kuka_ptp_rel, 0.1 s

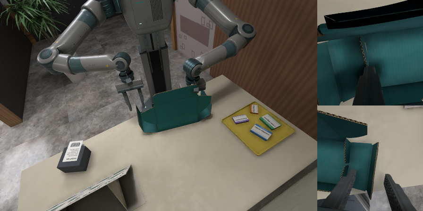R joints 70 45 -87 122 61 -85 78, 539 -197 158, 20 0 -98, 0 -100 0, 60. L joints 61 29 -82 102 64 -89 72, 548 110 76, 0 0 -100, 1 -100 0, 0. Torso joints 830. Base. Camera 1138 -107 790, -67 3 -74, 20 97 -14

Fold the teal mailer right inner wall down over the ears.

R: PTP_REL {A1 -1.66, A2 3.77, A3 0.44, A4 0.88, A5 -1.43, A6 4.09, A7 -1.74}
